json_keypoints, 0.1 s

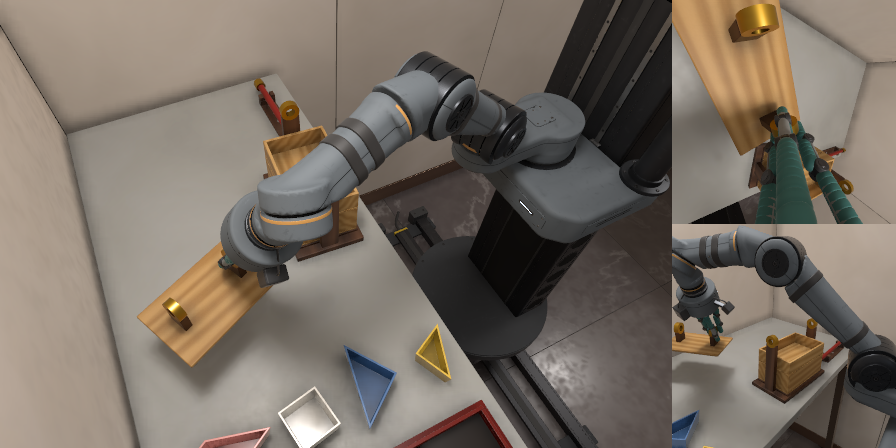R 711 7 171, 22 -48 -85, 77 -45 45, 23. Base. Camera 753 460 838, -27 -53 -81, -90 45 1
{"arm": {"points": [683.7, 63.9, 273.0, 693.8, 16.4, 161.1, 727.3, -3.0, 180.8]}, "base": [0.0, 0.0, 0.000]}

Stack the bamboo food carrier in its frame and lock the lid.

{"arm": {"points": [661.0, 42.1, 318.0, 684.3, -8.9, 211.4, 700.6, -16.6, 220.6]}}
